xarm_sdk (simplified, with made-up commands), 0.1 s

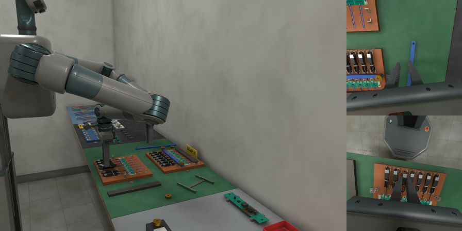R 331 23 55, 0 0 -100, -4 100 0, 14. L 628 272 49, -1 -1 -100, -15 99 -1, 27. Base. Camera 153 -1203 565, 38 90 -22, 92 -39 1
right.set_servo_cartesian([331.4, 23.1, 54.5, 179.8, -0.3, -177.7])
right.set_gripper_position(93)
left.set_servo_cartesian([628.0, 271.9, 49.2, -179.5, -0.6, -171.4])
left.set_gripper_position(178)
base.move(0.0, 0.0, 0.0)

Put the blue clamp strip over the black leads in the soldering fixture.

right.set_servo_cartesian([332.1, 22.5, 54.0, 179.8, -0.2, -177.7])
right.set_gripper_position(0)
left.set_servo_cartesian([660.8, 294.6, 41.8, -179.9, -0.1, -182.4])
base.move(-0.1, 0.1, 0.0)
